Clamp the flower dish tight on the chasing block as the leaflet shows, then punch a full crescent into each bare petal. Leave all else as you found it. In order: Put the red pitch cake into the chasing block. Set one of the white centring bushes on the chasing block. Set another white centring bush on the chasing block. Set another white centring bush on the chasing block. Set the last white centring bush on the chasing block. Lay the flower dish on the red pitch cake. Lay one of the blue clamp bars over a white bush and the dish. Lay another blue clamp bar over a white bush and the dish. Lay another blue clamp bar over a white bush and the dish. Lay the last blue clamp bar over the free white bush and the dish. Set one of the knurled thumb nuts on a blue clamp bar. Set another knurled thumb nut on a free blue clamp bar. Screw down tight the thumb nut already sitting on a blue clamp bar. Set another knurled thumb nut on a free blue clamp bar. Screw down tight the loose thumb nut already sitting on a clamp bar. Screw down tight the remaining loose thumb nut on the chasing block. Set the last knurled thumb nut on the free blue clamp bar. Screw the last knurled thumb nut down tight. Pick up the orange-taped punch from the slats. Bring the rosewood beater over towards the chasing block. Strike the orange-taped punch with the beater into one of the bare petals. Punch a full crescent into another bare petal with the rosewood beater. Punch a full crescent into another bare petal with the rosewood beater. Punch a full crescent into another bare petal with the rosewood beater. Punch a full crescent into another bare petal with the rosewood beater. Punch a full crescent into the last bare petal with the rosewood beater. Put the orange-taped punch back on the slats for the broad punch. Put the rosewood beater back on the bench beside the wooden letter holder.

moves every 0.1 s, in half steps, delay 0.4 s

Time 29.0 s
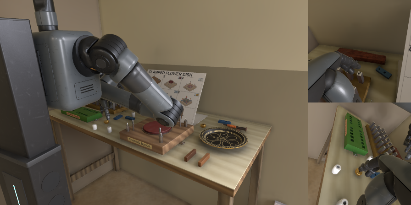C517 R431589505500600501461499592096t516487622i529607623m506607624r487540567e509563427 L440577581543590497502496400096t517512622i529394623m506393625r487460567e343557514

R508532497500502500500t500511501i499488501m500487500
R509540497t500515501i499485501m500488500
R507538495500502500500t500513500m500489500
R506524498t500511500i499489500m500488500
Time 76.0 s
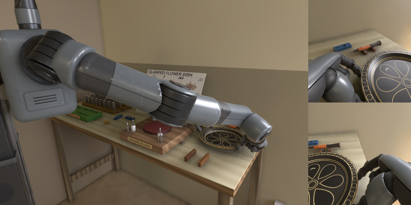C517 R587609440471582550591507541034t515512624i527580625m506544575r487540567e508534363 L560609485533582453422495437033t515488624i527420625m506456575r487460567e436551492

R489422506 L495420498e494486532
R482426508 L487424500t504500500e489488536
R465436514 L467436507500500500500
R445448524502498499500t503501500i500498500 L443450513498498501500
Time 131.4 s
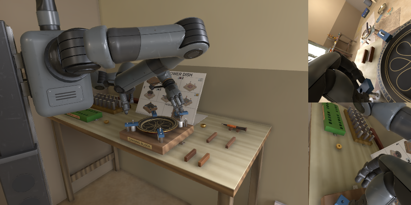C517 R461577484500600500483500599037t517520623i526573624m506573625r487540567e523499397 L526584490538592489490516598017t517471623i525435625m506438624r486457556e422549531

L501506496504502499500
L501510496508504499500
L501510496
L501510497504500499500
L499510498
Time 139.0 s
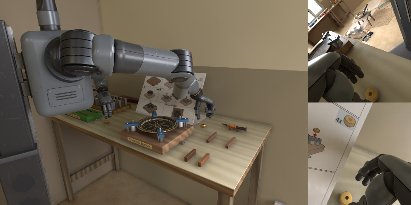C517 R561600507500600500593500538047t517515623i526578624m506579625r487540567e517519414 L424601535500600500448500585046t517485624i526421625m506422625r487459566e339516528

hold
R499518498t500503500m500499500 L498516501t500497500i500502500m500501500
R499534498t500507500i500497500m500497500r500500499 L497532499t500492499i500504499m500503499r500500499
R500538500t500502500i500499500m500499500r500501500 L499534498t500497500i500502500m500501500r500500501
R501530502t500506499i500497500m500497499r500500499 L500530500t500501500i500501500m500501500
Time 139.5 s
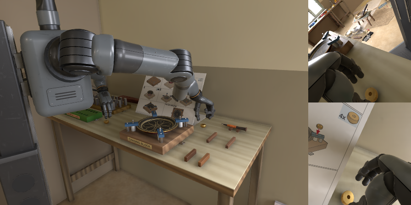C517 R561600507500600500592500538047t517515623i526578624m506579625r487540567e517519414 L424601535500600500448500585046t517485624i526421625m506422625r487459566e339516528

R499530498501502502500t500498500i500499500m500499500r500500501 L500528500t500503500r500500501
R497526499 L500524500
R500516500500500500500 L500514500
hold
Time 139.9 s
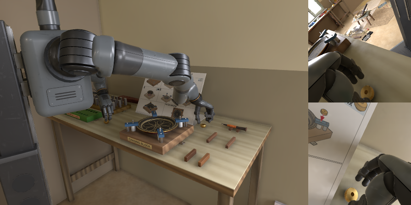C517 R561606507500600500592500538041t517520623i526577624m506577625r487540566e515523415 L423606535500600500448500585039t517480623i526424625m506424624r487459566e340519529

hold
Rt500502500i500498500m500497500 Lt500497500i500503500m500503500
Rt500508500i499492500m500492500 Lt500492500i499509500m500508500
Rt500512500i499489500m500488500 Lt500488500i499512500m500512500
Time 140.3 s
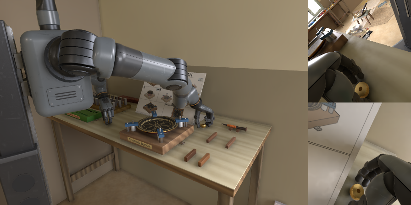C517 R561611507500600500593500537041t517518623i526576624m506576624r487540567e513527417 L423611535500600500448500585042t517482623i526424625m506424625r487459567e341522529

Rt500511500i499489500m500489500 Lt500489500i499511500m500511500
Rt500501500i500500499m500500499 Lt500501500m500505500
Rt501504499i500500499m500501499r500500498 Lt500499499i500503499m500501499
Rt501509497i500498499m500499498r500500497 Lt501493498i500504498m500502498r500500498
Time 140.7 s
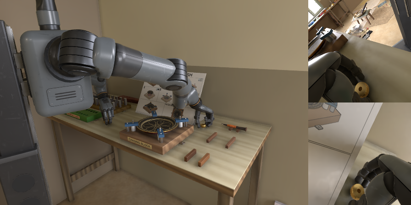C517 R561611507500600500593500538032t517522623i526571625m506571625r487540567e513527417 L423611535501600500448500585032t517478623i526429625m506429625r487459567e341522529

Rt501510497i500496499m500496498 Lt502486497i500505498m500503498r500500497
Rt501510497i499492498m500493498r500500497 Lt502485497i500506498m500504498
Rr500500497 Li499507498m500505498r500500497
Rr500500497 Lt501487497r500500497
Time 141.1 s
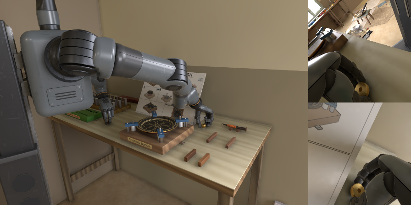C517 R561611507500600500593500538025t517527624i525568624m506567624r487540566e513527417 L423611535500600500448500585025t516477624i525435625m506435625r487459567e341522529

Rt501510498i499494499m500495499r500500497 Li499508498r500500497
Rr500500497 Lr500500497
R500494500 L504498499
R500474500r500501498 L528488496500494500500m500505499r500500497
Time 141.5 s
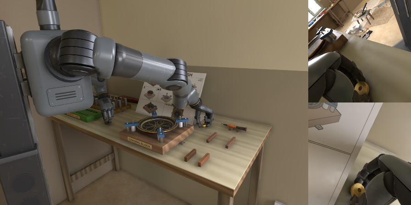C517 R561611507500600500593500538022t517528623i525567624m506565624r487540562e513527417 L423611535500600500448500585022t517474623i525434625m506435624r487459563e341522529

R500450500e517464488 L558474490500488500500
R500426500e522450484 L582464486500484500500
R501412497r500501499e522446479 L597458485500482500500r500499498
R499406498e519444481 L601456486500482500500
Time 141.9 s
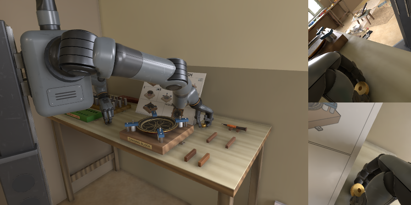C517 R561610507500600500593500538022t517527623i525567624m506565624r487540559e514527417 L424611535500600500447500585022t517474623i525434625m506435624r487459560e341522529

R500412500 L600456484500480500500
R500426500 L600456482499480498500r500498499
R500446500 L600456484499480498500
R500470500 L602456483502480499500
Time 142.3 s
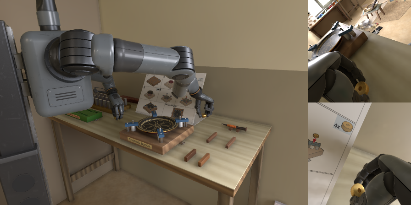C517 R561594507500600500593500538022t517527623i525567624m506565624r487542558e518517413 L443603532500600500437500578022t516474623i525434625m506435625r487459557e348524534

L601456480502478499500
L599456474499478498500
L594458467499476498500
L592458455499474498500
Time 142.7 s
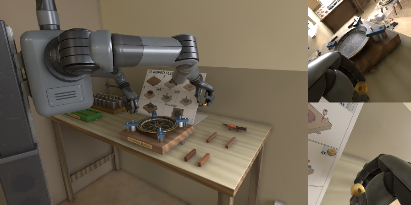C517 R560580507500600500593500538022t517527623i525567624m506565624r487542557e520509410 L464593529500600500427500568022t516474623i525434625m506435625r486457556e360530539

L586460444499472498500
L577464431502470499500
L565468418502468499500
L547476403499468498500
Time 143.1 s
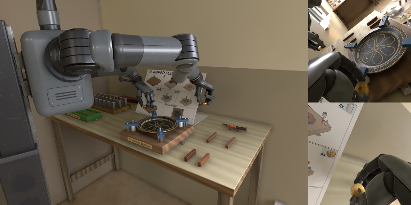C517 R561579507500600500593500538022t517527623i525567624m506565624r487542557e520508410 L486584523500600500416500554022t516474623i525434625m506435625r486457556e376537543

L529482395499468498500
L511490392499470498500
L499494388499470498500
L493498388500470500500
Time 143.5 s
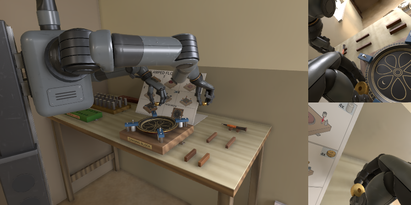C517 R561580507500600500593500538022t517527623i525567624m506565624r487542557e520508410 L502577507500600501406499534022t516474623i525434625m506435625r486457556e393544541

L491500389500470500500
L491504391500470500500
L492510397500472500500
L494524424502482499500
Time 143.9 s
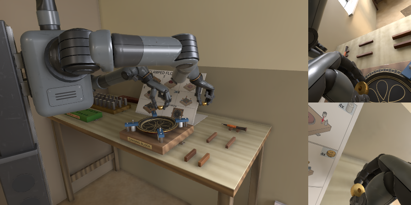C517 R560580507500600500593500538022t517527623i525567624m506565624r487542557e520508410 L504575483500600500401500512022t516474623i525434625m506435625r486457556e405553534

L496536457
L497526484
hold
hold
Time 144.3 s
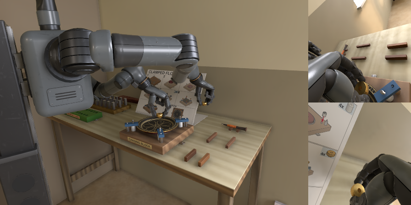C517 R561580507500600500593500538022t517527623i525567624m506565624r487542557e520508410 L502577461500600500400500491022t516474623i525434625m506435625r486457556e417562521

hold
L500500500
L500504500
L500508500
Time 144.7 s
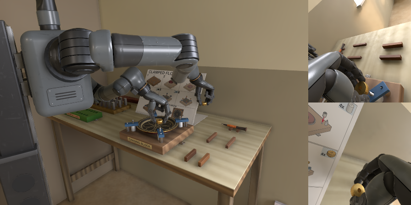C517 R560580507500600500593500538022t517527623i525567624m506565624r487542557e520508410 L502581457500600501401500490022t516474623i525434625m506435625r486457556e419564517

L500512500
L500512500
L500510500t503488497
L501510502
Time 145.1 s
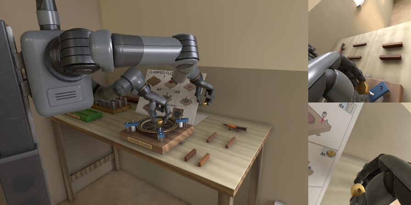C517 R560580507500600500593500538022t517527623i525567624m506565624r487542557e520508410 L502582457500600501401500490022t516474623i525434625m506435625r486457556e418564517

L501510502498500501500
L500510500
L499510498
L499512498
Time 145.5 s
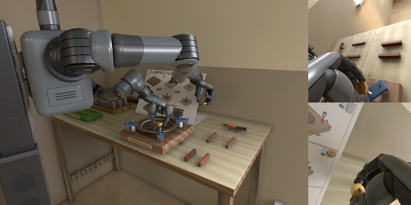C517 R561580507500600500593500538022t517527623i525567624m506565624r487542557e520508410 L502585457500600501401500490022t517474623i525434625m506435625r486457556e417564517

Rt500510498m500494498r500501499 L500512500
L498512501t500488497m500505498
L498510501
L500508500t500494499i500504499m500502499
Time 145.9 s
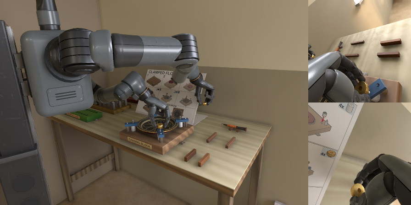C517 R561580507500600500593500538022t517527623i525567624m506565624r487542557e520508410 L502587457500600500401500490022t518474623i525434625m506436625r486457556e416565517

Lt501500500i500501500m500501500
Lt501501500i500499500m500499500
Lt501501500i500498500m500498500
Lt500502500i500498500m500497500
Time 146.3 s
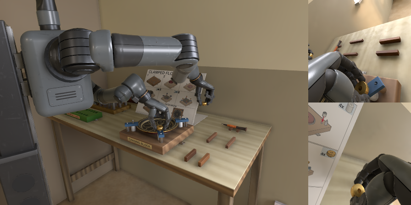C517 R561580507500600500593500538022t516527623i525566624m506565624r486543556e520508410 L502590457500600500401500490022t517474623i525434625m506436624r486457556e415565517

Lt500502500i500497500m500497500
Lt500508500i501491500m500490500r500502504
Rt502511497 Lt499513500i501487500m500486500r500501505
Lt499512500i501487500m500486500r500501505
Lr500501506
Lr500501505
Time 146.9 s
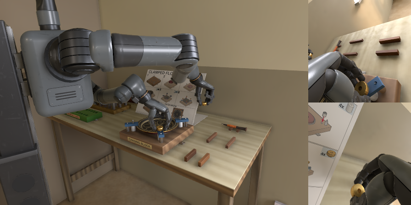C517 R560580507500600500593500538022t516527623i525566624m506565624r486543556e520508410 L502590457500600500401500490030t518477624i526430625m506432625r486457556e415565517

Lt500501500r500501504
Lr500501502
hold
Lr500500501
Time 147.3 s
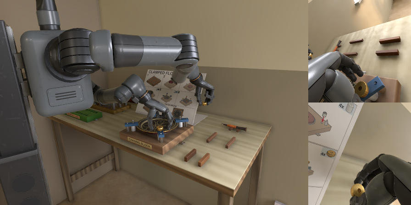C517 R560580507500600500593500538022t517527623i525566624m506565624r486543556e520508410 L502590457500600500401500490056t517490624i527417625m506417625r487459563e415565517

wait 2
L524500479501500497500
L548502462e553496471
L541500477
L519500506
L496500525
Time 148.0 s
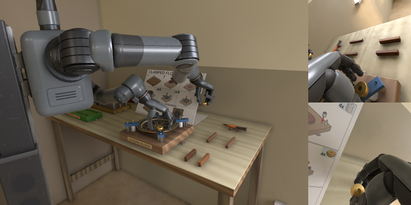C517 R560579507500600500593500538022t517527623i525566624m506565624r486543556e520508410 L503590457500600500401500490057t517490624i527416625m506416625r487460567e415565517

L483500536
L491502541t496498500
L511502543t495496500
L530500532t495493500
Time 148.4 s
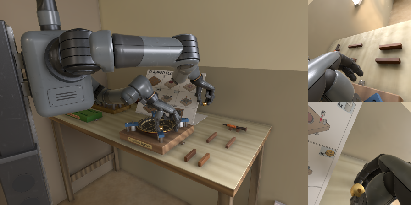C517 R561580506500600500593500538022t517527623i525566624m506565624r486543556e520508410 L510590454501600500401501490059t519491624i527416625m506416625r487460567e422564514

L542500511t497491500
L538500487t500490500
L525498468t503492500
L505498460t504495500
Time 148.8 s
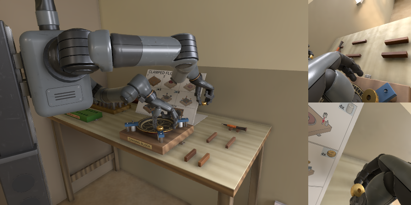C517 R560579507500600500593500538022t517527623i525566624m506565624r486543556e520508410 L509590462501600500401501490063t516496623i527416625m506416625r487460567e418564518

L488498460t505500501
L470500470t505505501
L459500487t504508501e481506507
L459502510t501511501
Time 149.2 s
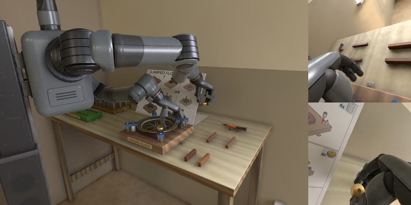C517 R561580507500600500593500538022t517527623i525566624m506565624r486543556e520508410 L516590459501600500401501490051t512484623i527416625m506416625r487460567e423563516

L468504530t498512500
L487504543t495511500
R499500504 L508504548t493506499
L529502534t493499499
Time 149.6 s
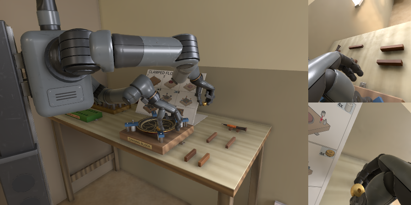C517 R561580506500600500593500538022t517527623i525566624m506565624r486543556e520508410 L511590454501600500400501490049t521482624i527416625m506416625r487460567e423564514

L540500511t495494500
R502500495 L537498485t497492500
L527498467t501492500
L506498458t504493501
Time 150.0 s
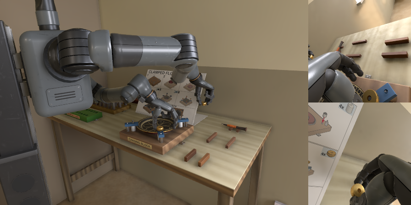C517 R560579507500600500593500538022t517527623i525566624m506565624r486543556e520508410 L509590462501600500401501490066t518499623i527416625m506416625r487460567e418564518

L487498456t507497501
L470498468t507503501
L457500487t506507501e481506507
L457502511t503511501
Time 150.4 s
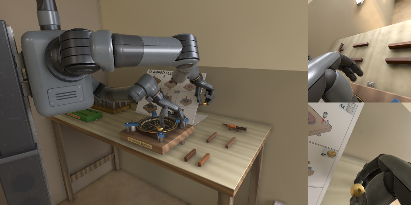C517 R561580507500600500593500538022t517527623i525566624m506565624r486543556e520508410 L516590460501600501401501490055t510488622i527416625m506416625r487460567e423563516

R497498503 L468504530t499512500
R498500505 L489504542t495510500
L510504545t494506499
L528502532t493499500
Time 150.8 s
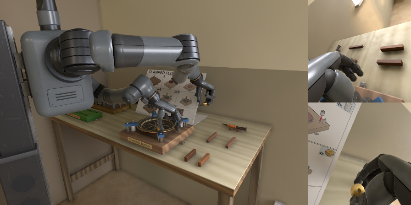C517 R561580506500600500593500538022t517527623i525566624m506565624r486543556e520508410 L510590454501600500400501490050t521483624i527416625m506416625r487460567e423564514

L538500512t495494500
R503500497 L538498487t497492500
L529498467t501491500
L508498457t504492501
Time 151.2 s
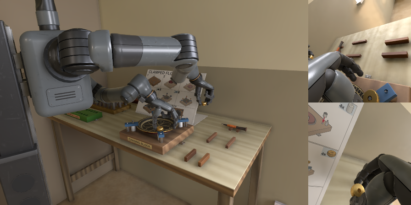C517 R560579507500600500593500538022t517527623i525566624m506565624r486543556e520508410 L509590462501600500401501490066t519499623i527416625m506416625r487460567e418564518

L487498456t507496501
L469498466t508501501
L457500487t506506501e481506507
Rm500494497 L459502510t503510501
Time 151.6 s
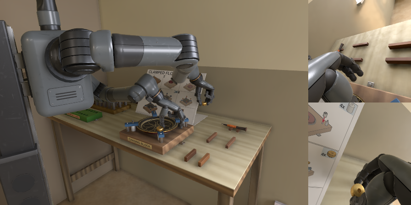C517 R561580507500600500593500538022t517527623i525566624m506565624r486543556e520508410 L516590460501600501400501490056t510489622i527416625m506416625r487460567e423563516

L468504530t499512500
R497498503 L485506543t494515500
R496498506 L502506548t492518500
L518506545t487520500
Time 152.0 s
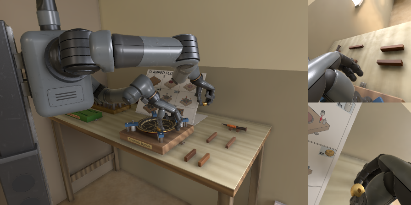C517 R561580506500600500593500538022t517527623i525566624m506565624r486543556e520508410 L511589454502600500400502490047t522480623i527416625m506416625r487460567e423564514

R497500510 L530506536t481519500
L532506518t476514499
L528506501504502501500t474508499
L513504483t473500499
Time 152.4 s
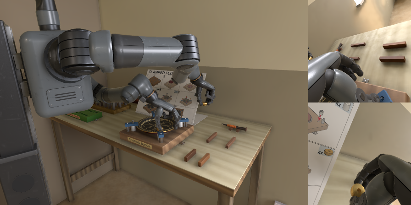C517 R561579505500600500593500537022t517527623i525566624m506565623r486543556e520508410 L510589458502600499401501490052t536485623i527416625m506416625r487460567e419564517

L494502470t476494500
R500500500 L466502470t480491499e493506498
R501500497 L442502480t492497500i500502500m500503500e474508511
L433502515t503495501i499508500m500508500
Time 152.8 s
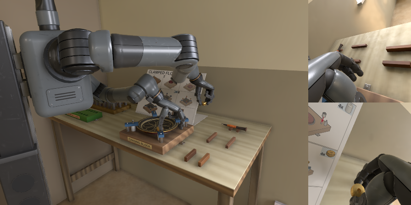C517 R560579507500600500593500538022t517527623i525566624m506565623r486543556e520508410 L516590456501600500401501488072t527504622i527416625m506416625r487460567e425563514

R499498498 L441502542t508490501i499510500m500510500
L465502533t507488501i500505500m500505500
Lt503489500i500504500m500504500
L500500500t501497500i500504499m500503499
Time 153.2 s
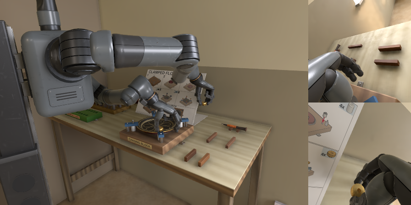C517 R561580507500600500592500538022t517527623i525566624m506565623r486543556e520508410 L508590452501600501401501488062t508496622i527417625m506418625r487460567e424564513

Lt501488498i499511498m500509498r500500498
Lt500498500i500505500m500504500r500501500
Lt500493500i499508500m500507501r500500501
R497500503 L499500503t500492501i500502501m500508501r500500501
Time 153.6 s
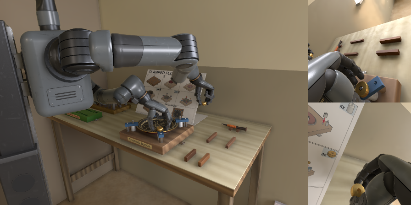C517 R560579507500600500592500538022t517527623i525566624m506565623r486543556e520508410 L502590457501600500401501489041t516484624i526425625m506426625r487460567e415565518

Lt500489500i500505500m500504500
Lt501496499i500503499m500502499
Lt502482494i499511497m500509496r500500498
Lt504468486i499518493m500517492r500500497
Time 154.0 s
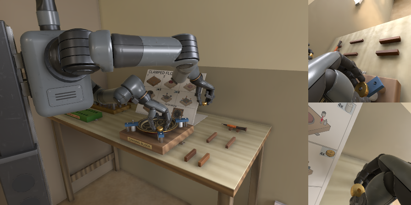C517 R561579507500600500593500538022t517527623i525566624m506565623r486543556e520508410 L502590457501600501401501490027t517477623i525434625m506433625r487460567e416565518

Lt505463483i498521492m500519491r500500497
R500498500 Lt505462483i498523492m500520491r500500497
Lm500520491r500500497
Lr500500497
Li498523491r500500497
L498500501500504500500
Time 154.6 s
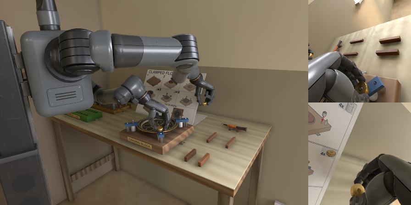C517 R560580507500600500593500538022t517527623i525566624m506565623r486543556e520508410 L502590457501600501401501490020t517472623i525435624m506436624r487460564e416565518

Rt500511498m500495498 L498500501500516500500i498522491r500499497
L498500501498530501500
L498500501498536501500
L498500501500536500500t503461482r500499499
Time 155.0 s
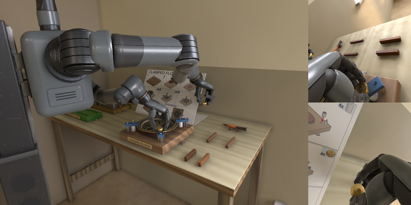C517 R561579507500600500593500538022t517527623i525566624m506565623r486543556e520508410 L502590457501600501401501490020t517473623i525436625m506437624r487460561e416565518

L497500499500530500500
L497500499500520500500
L497500499500514500500
L500500500500498500500
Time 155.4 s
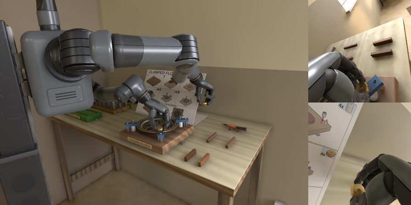C517 R561579507500600500593500538022t516527624i525566624m506565624r486543556e520508410 L502590457501600500400501507019t519473623i525436625m506438624r487459558e414562522

L500500500500494500500t501462482m500518491r500499499
hold
hold
hold
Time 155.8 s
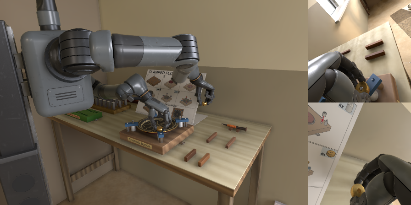C517 R561580507500600500593500538022t516527624i525566624m506565624r486543556e520508410 L502590457501600500403501523019t519473623i525435625m506438624r487458557e414559526

L498500501500516500500
L499500498501530502500
L499500498501536502500
L497500499500538500500t500462482
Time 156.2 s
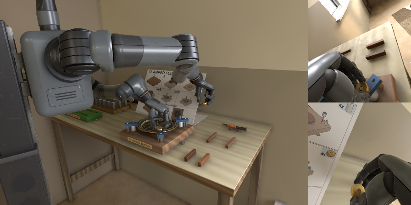C517 R560579507500600500593500538022t516527624i525566624m506565624r486543556e520508410 L502590457501600500402501520019t519473623i525435625m506438624r486457556e414560525

L497500499500538500500
L499500498500536500500
L497500499500536500500
L497500499500536500500
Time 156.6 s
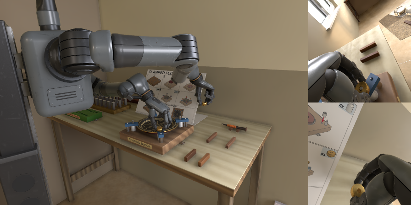C517 R561580507500600500593500538022t516527624i525566624m506565624r486543556e520508410 L502590457501600500408501539019t519472623i525435625m506438624r486457556e414557528

L499500498501538502500
Rt502511497 L497500499501536502500
L494498496498524501500t503463483i498525490m500515492
hold
